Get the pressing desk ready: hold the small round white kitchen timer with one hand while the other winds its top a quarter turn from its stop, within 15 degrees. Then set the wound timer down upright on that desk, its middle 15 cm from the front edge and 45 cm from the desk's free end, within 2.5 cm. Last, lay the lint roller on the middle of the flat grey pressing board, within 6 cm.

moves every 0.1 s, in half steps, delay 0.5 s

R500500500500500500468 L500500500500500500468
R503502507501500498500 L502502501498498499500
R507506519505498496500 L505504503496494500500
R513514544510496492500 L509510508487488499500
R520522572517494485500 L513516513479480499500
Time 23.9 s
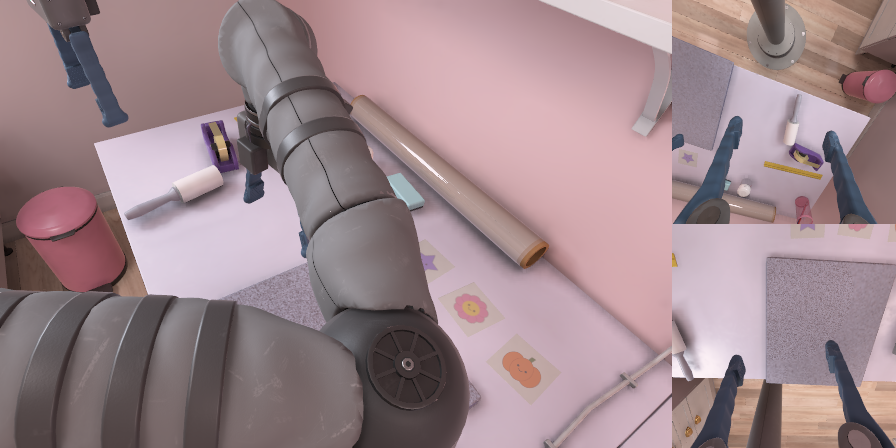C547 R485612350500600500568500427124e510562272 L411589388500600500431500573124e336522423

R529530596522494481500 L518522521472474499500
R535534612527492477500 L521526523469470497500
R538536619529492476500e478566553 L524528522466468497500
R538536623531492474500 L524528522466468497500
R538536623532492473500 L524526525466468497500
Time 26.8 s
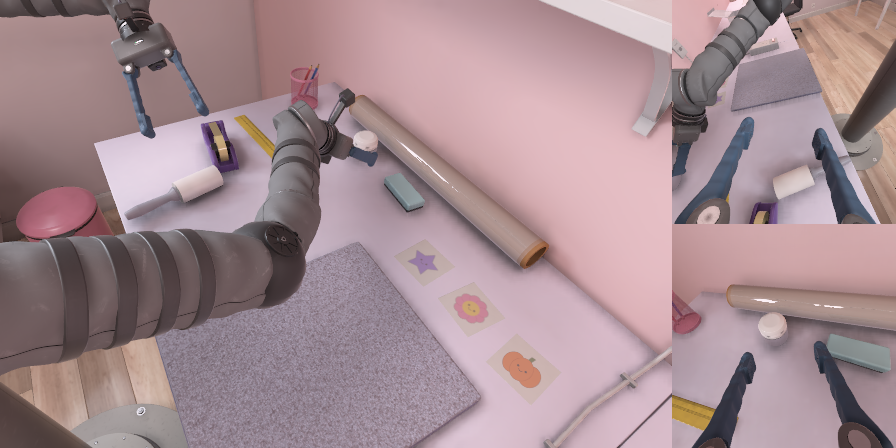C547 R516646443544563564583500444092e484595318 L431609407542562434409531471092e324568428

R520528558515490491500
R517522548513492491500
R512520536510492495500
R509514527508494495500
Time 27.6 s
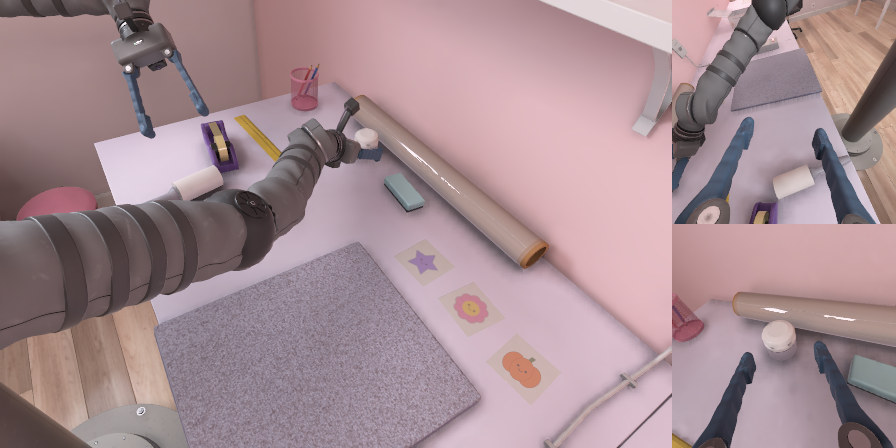C547 R521653456542552574587500450092e472594331 L431609407542562434409531472092e324568428

hold
hold
R498502496500500500490 L499504502503502499490
R495496490 L498506503506508502500
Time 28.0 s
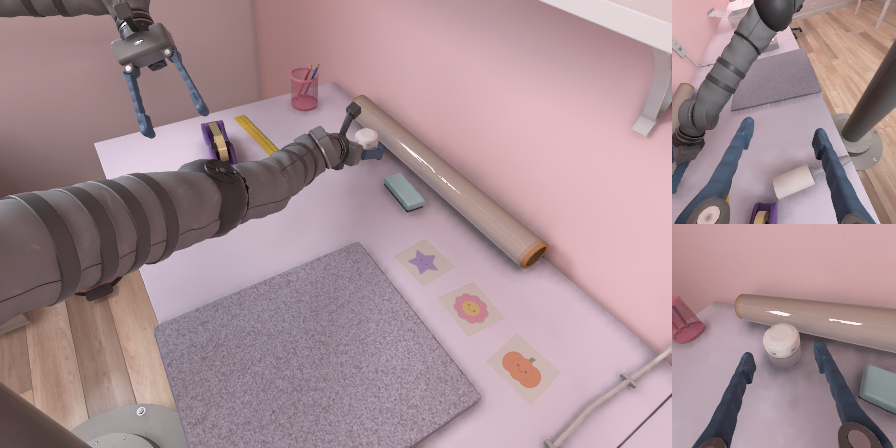C547 R522654460541549577588500453092e463590340 L431609407542562434409531472092e324568428

R491488477 L497512505513516501500
R487476468 L496516507519522503500
R481470452e574530410 L491524511524528503500
R480466442499502502500e571524408 L490526512526532504500
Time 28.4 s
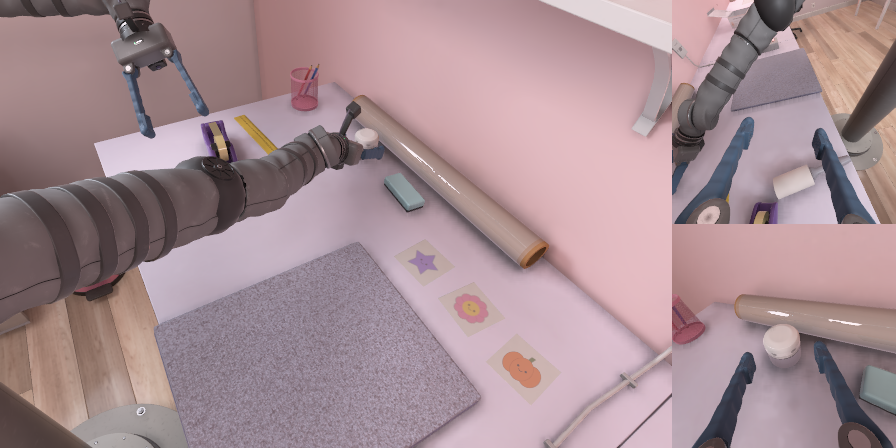C547 R522654460541549577588500453092e463590340 L431609407542562434409531472092e323568428

R483464430498504503500e565516409 L490528512528534504500
R487466423495506504500 L491526513530534505500
R497468420493508507500 L490528515530534505500
R502472418490510508500 L492526516530534505500
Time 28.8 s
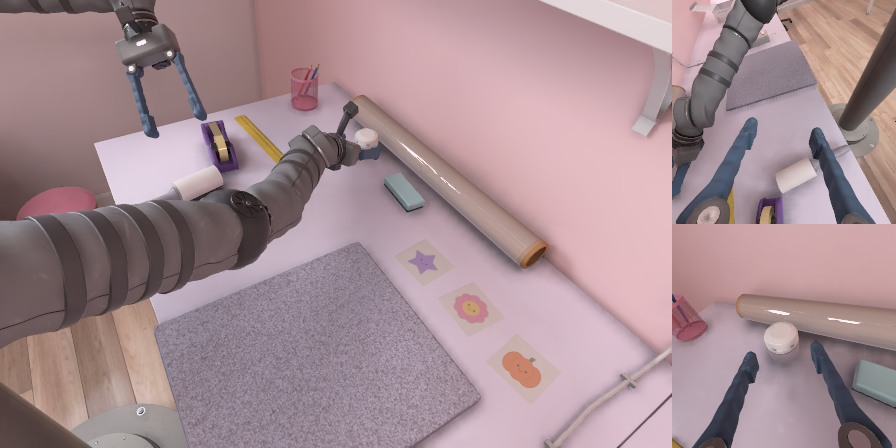C547 R520652456542549577588500452082e472595331 L430612408535568435407532483082e326566428

R509476418489510510500 L490528515528534504500
R512478418487510509500 L490526515528532504500
R518478416487512509500 L490526515528532504500
R518480416486514510500e533480448 L491526513530534505500
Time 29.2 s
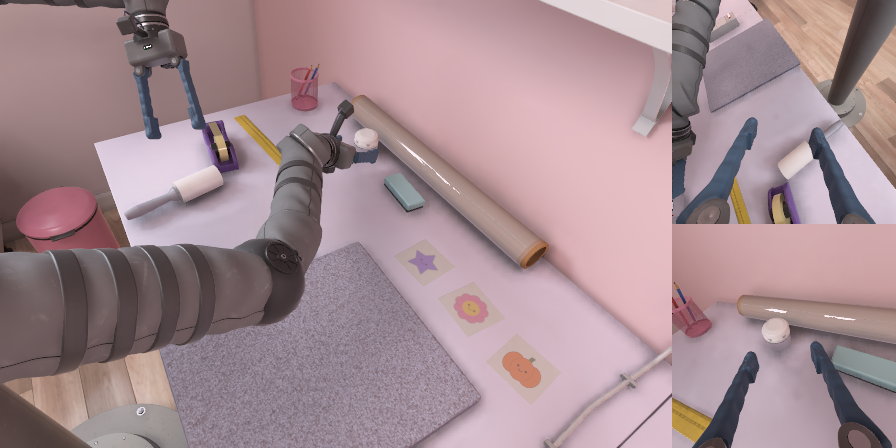C547 R518646444543551574586500450082e484598315 L429616410521579442405531508082e333561428

R518480416486514510500 L493526515530534505500
R519480417486514510500 L493528515530534505500
R518480419486512510500 L492532516528534504500
R518480419486512510500 L494538517528534504500
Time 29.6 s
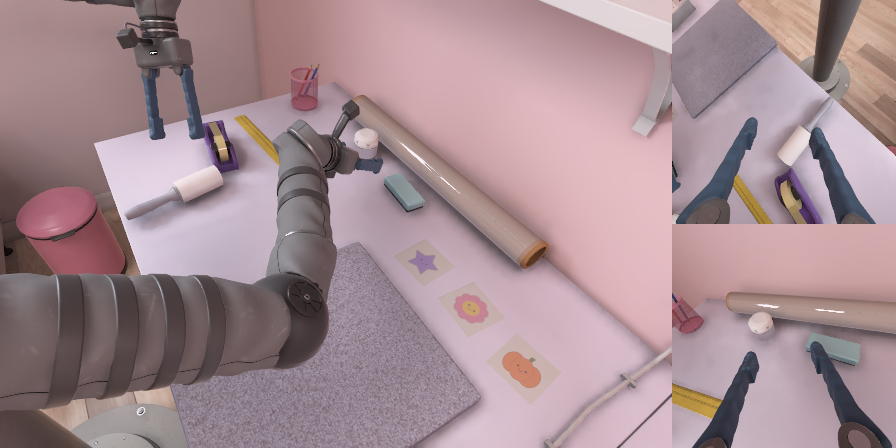C547 R520641429545557568583501444082e491598302 L427621413508588453409526531082e340556427

R518482426486512510500 L495548518528532504500
R515486436487512509500 L498560518526530504500
R512488448490510508500 L501572517519524503500
R510490459491508506500 L505574515513514501500
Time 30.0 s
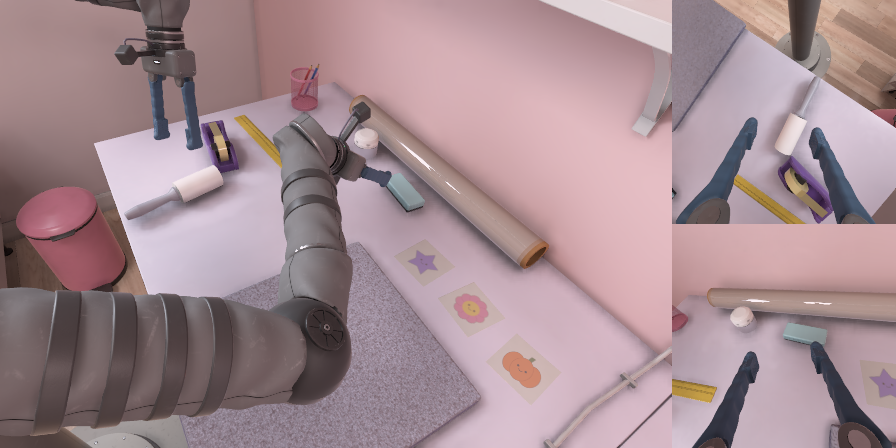C547 R523637414547565560578501437082e496595293 L426626416498595469417515553082e345551426

R507492471 L505560510507506500500
R505496482 L504542505
L503522502
R500500496
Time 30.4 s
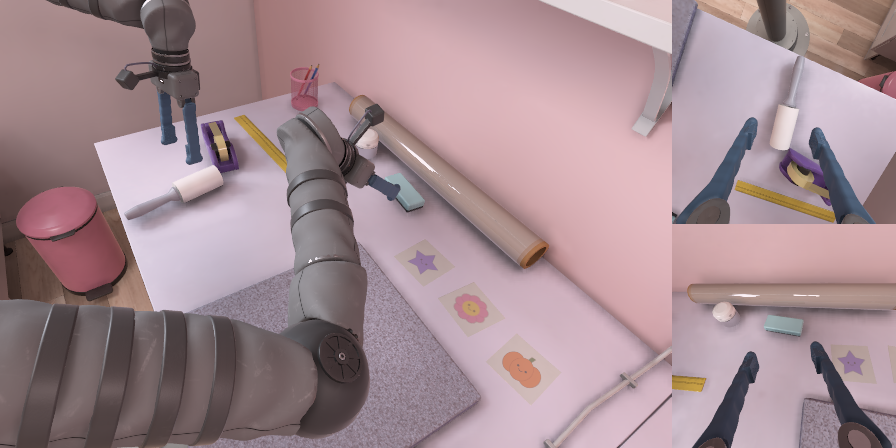C547 R526634401548571552573500432082e500592285 L425635419491599486429504570082e349550424

hold
hold
hold
L498508499
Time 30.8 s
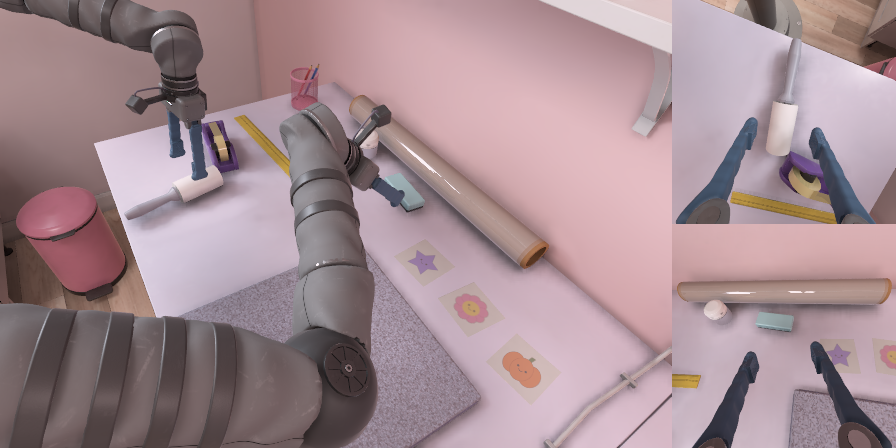C547 R527632396547574548572500430082e501590282 L426645420490599490432500573082e352555423

L497520498
L494540494
L493554493500502500500
L492560490
L494556491
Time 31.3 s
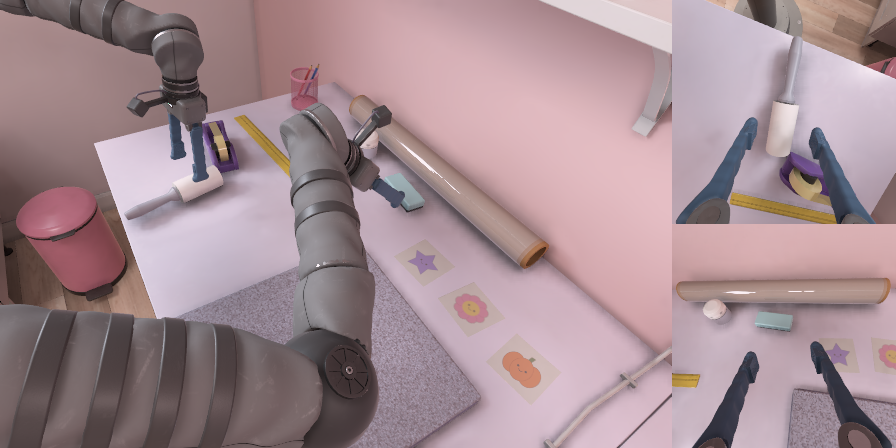C547 R527632396547574548572500430082e502590281 L426646420490599491432500573082e353556423

L495546492
L496536495
L497524498
L497516498
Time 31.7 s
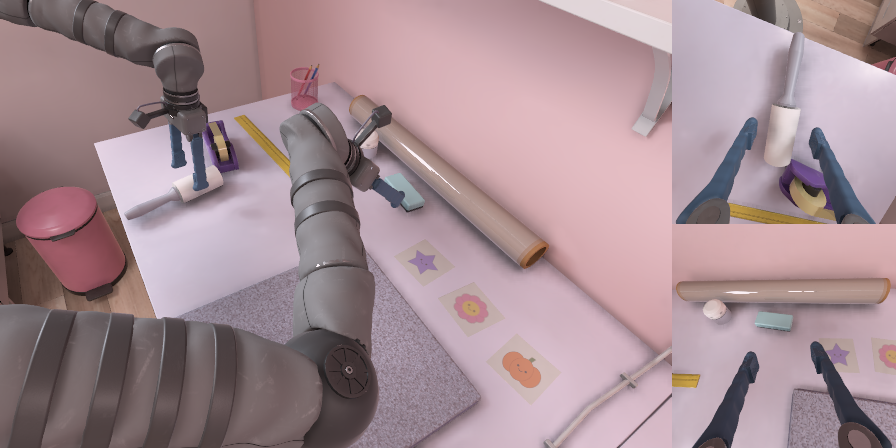C547 R527632396547574548572500430082e501590282 L425653419490599490432500574082e353559423

hold
L500504500
hold
hold
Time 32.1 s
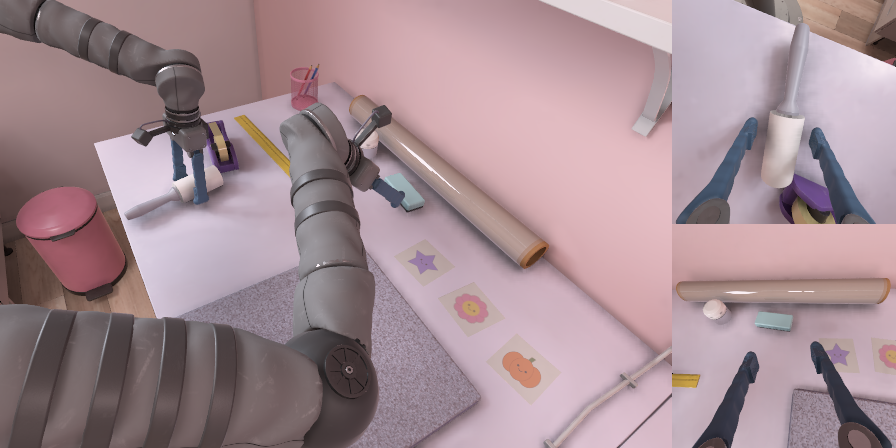C547 R527632396547574548572500430082e501590282 L424661418490599491433500574082e353564422

hold
L500500500500500500460
L500500500500500500460
L500500500500500500460
L500500500500500500460
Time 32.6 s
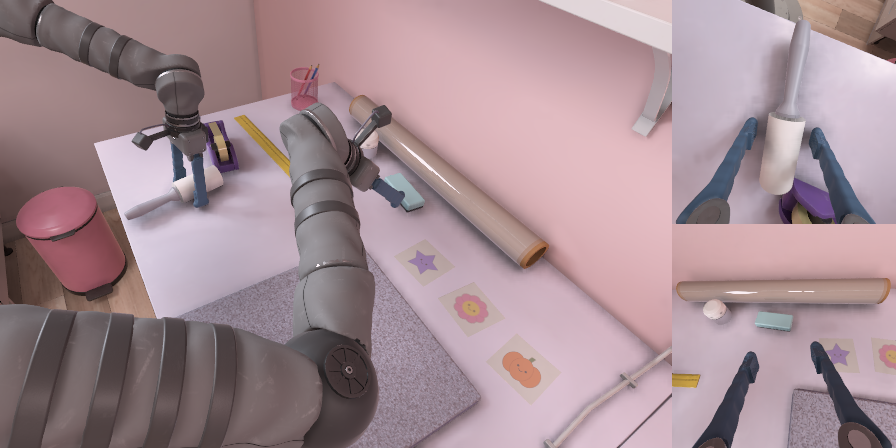C547 R527632396547574548572500430082e501590282 L424662418490599491433500574082e353566422

L500500500500500500475
hold
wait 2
L501496498
L502486497500496500500
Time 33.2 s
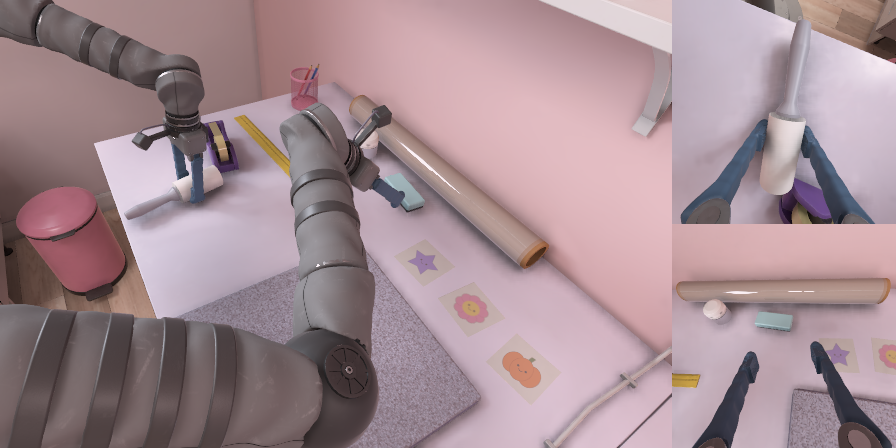C547 R527632396547574548572500430082e501590282 L424662418490599491433500574047e353566422

L502468494500490500500
L505440492500478500500
L509418487499468502500
L513414487499460502500
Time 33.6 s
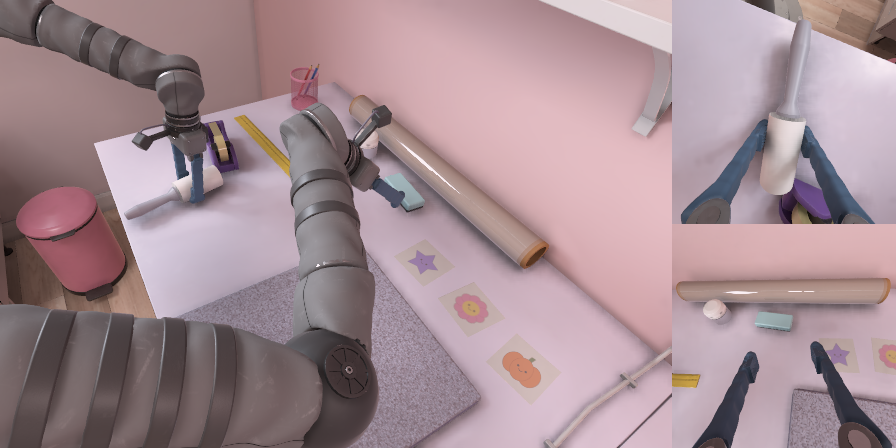C547 R527632396547574548572500430082e501590282 L424662418490599491433500574046e353566422

L517424487499458502500
L521446492500454500500
L524466496500454500500e504500498
L528482501500454500500
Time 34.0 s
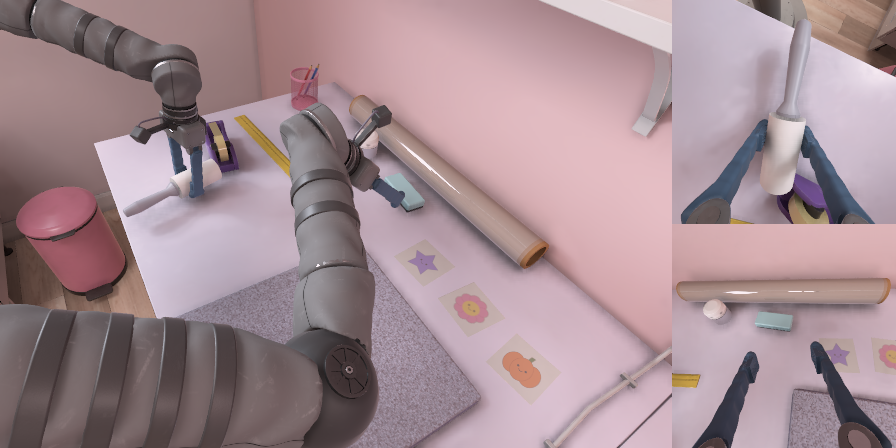C547 R527632396547574548572500430082e501590281 L424656417491599490427500568046e352563422

L528492504500454500500
L530498505500454500500
L531498503500454500500
L530498505501454498500
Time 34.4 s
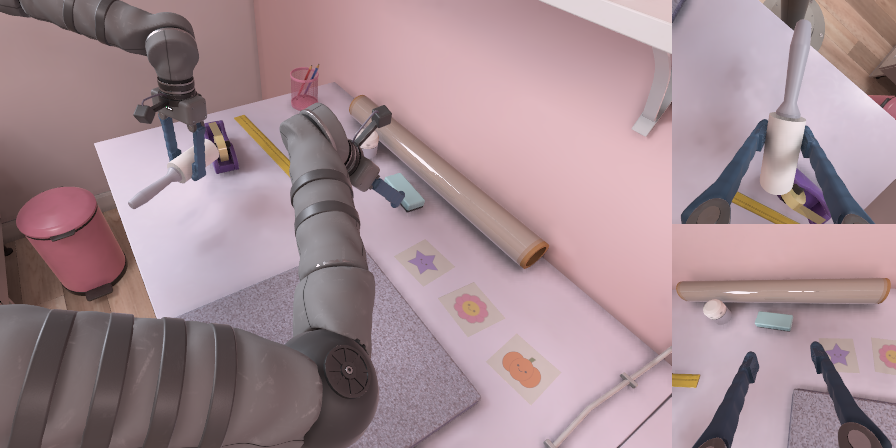C547 R527632396547574548572500430082e501590281 L427643415494599488411500546046e351557423

L530498505501454498500
L528498504501454498500
L529498502498454499500
L528498504500454500500
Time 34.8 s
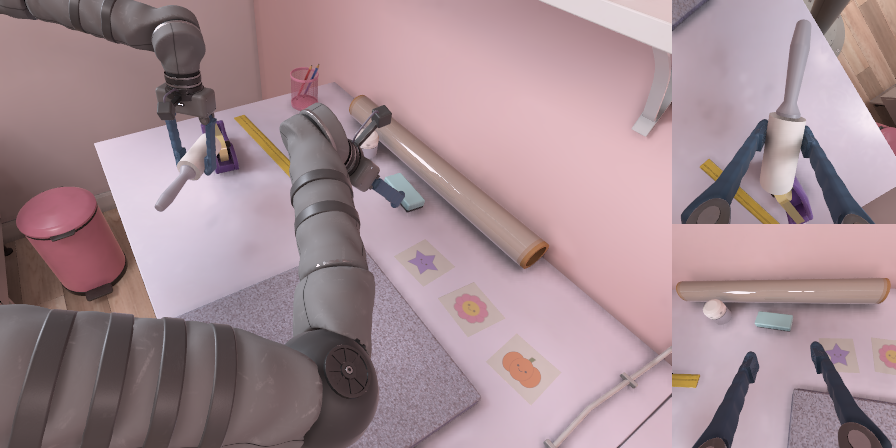C547 R527632396547574548572500430082e501590282 L433642416497599486402500520046e353558423

L530498505500452500500
L530498505501452498500
L530498505501454498500
L530500505501454498500
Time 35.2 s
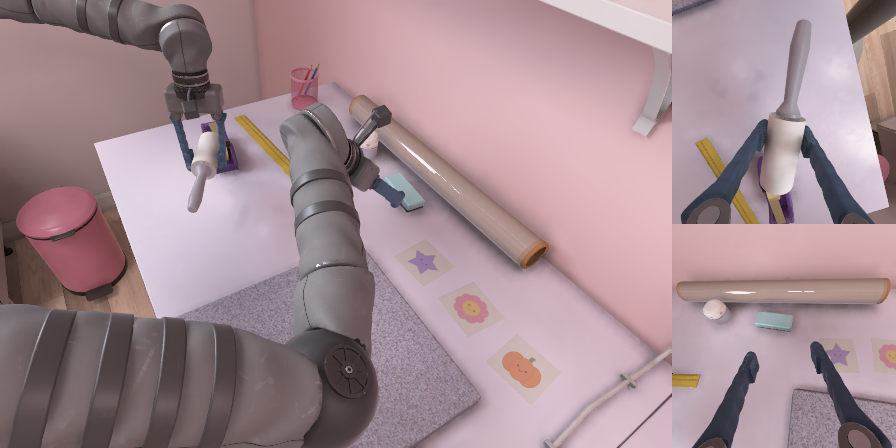C547 R527632396547574548572500430082e501590282 L438641416501599486400500491046e355560422

L531502503500454500500
L531504500500454500500
L532506502500454500500
L532506502500454500500
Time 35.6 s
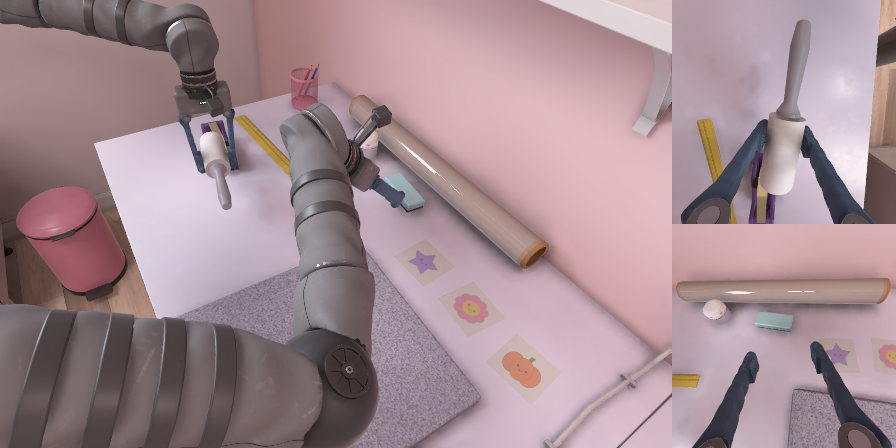C547 R527632396547574548572500430082e501590282 L443641417505599487407500463046e357562420

L532508502501454498500
L533510500501454498500
L532510499501454498500
L532510502500454500500e523520482
